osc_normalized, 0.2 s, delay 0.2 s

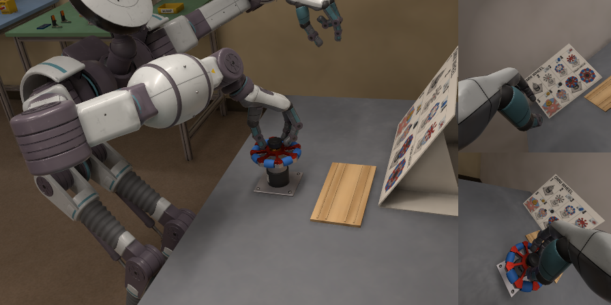R 613 12 138, 1 -2 -100, 75 66 -1, 41, tips 22 27 153, 34 88 154, 8 88 154. L 639 329 302, 32 6 -94, -95 0 -32, 22, tips 21 -29 153, 22 -87 155, 9 -55 92. Camera 1196 -1034 815, -49 71 -50, 85 51 -13

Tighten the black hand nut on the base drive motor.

[0.001, -0.002, -0.006, -0.010, -0.002, 0.420, 0.31, 0.000, 0.000, 0.000, 0.000, 0.000, 0.000, 0.000, 0.000, 0.000, -0.001, 0.001, 0.000, 0.000, 0.000, 0.000, 0.63, 0.000, 0.000, 0.000, 0.000, 0.000, 0.000, 0.000, 0.000, 0.000]
